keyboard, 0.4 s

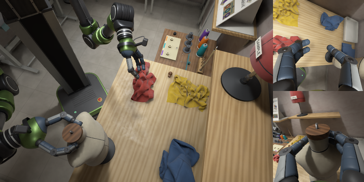R -171 469 86, 99 13 -2, -2 0 -100, 46, tips 0 -32 145, 12 30 146, -12 33 146. L 26 550 369, 41 80 -44, -29 -35 -89, 45, tips 0 32 145, 12 -31 146, -12 -31 146. Camera 926, 3 89 45, 100 -3 0

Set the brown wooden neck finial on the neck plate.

R> x15 thumb 0 -1 1 middle 0 0 -1 L> d60 f50 w63 k1 q18 j12
